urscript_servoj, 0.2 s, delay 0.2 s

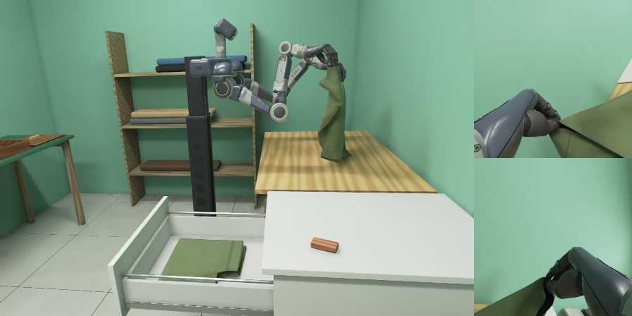R joints 7 70 -14 101 -20 -95 16, 600 -267 703, 62 -30 -72, 65 -31 69, 0, tips 15 38 125, 21 52 126, 3 51 126, -12 47 122, -28 49 109. L joints 12 70 -16 72 42 -72 -14, 700 109 605, 45 -27 -85, -73 44 -53, 0, tips 14 -43 125, 22 -52 126, 4 -53 126, -12 -47 122, -28 -49 109. Torso joints 587. Base. Camera 350 -1801 747, -13 94 -30, 99 12 -4
servoj([0.1283, 1.2136, -0.2477, 1.7656, -0.3557, -1.6535, 0.2788]) # right
rq_move(255) # right
set_thumb([0.015, 0.038, 0.125]) # right
set_index([0.021, 0.052, 0.126]) # right
set_middle([0.003, 0.051, 0.126]) # right
set_ring([-0.012, 0.047, 0.122]) # right
set_little([-0.028, 0.049, 0.109]) # right
servoj([0.2082, 1.2161, -0.2774, 1.2582, 0.7379, -1.2513, -0.2381]) # left
rq_move(255) # left
set_thumb([0.014, -0.043, 0.125]) # left
set_index([0.022, -0.052, 0.126]) # left
set_middle([0.004, -0.053, 0.126]) # left
set_ring([-0.012, -0.047, 0.122]) # left
set_little([-0.028, -0.049, 0.109]) # left
set_torso([0.587])
set_base([0.000, 0.000, 0.0000])

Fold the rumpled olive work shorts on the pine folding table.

servoj([0.1527, 1.2683, -0.1950, 1.7852, -0.2795, -1.7130, 0.2061]) # right
set_thumb([0.019, 0.072, 0.108]) # right
set_index([0.019, 0.033, 0.117]) # right
set_middle([0.005, 0.040, 0.120]) # right
servoj([0.2076, 1.3135, -0.2355, 1.1824, 0.7536, -1.2062, -0.2588]) # left
set_thumb([0.019, -0.076, 0.109]) # left
set_index([0.019, -0.032, 0.117]) # left
set_middle([0.005, -0.041, 0.120]) # left
set_ring([-0.012, -0.048, 0.122]) # left
set_base([0.000, 0.000, 0.0001])
